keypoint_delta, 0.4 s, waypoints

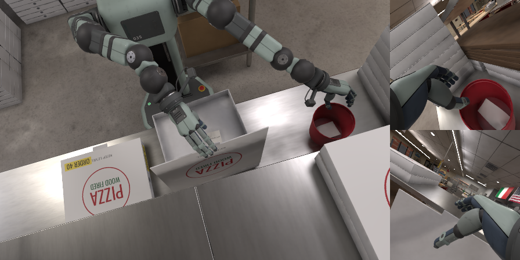R -62 738 282, 53 79 -30, 25 -49 -84, 81, tips 13 -10 103, 18 89 104, 3 90 105, -11 90 102. L 352 946 453, 24 94 -25, -97 23 -6, 45, tips 12 -10 105, 18 -68 106, 3 -69 106, -10 -69 102. Camera 2057, -12 92 38, 99 13 0

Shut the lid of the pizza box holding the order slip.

R479540526496501508496509503 L454488543508492471518491498t500503500i500498500m500498500r500498500
